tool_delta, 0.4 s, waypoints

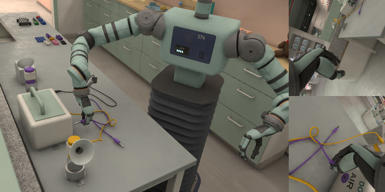R -174 654 877, -22 95 22, 56 31 -77, 9, tips 13 28 104, 18 49 106, 3 49 105. L 402 558 632, -7 94 -33, 94 17 30, 26, tips 13 -20 104, 18 -58 105, 3 -59 105. Base. Camera 708, 6 51 86, 99 -11 0

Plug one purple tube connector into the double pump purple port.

R500500500500500500491t501503499i500495499m500499500 L500500500500500500501t500501500i500500500m500500500 B500500500
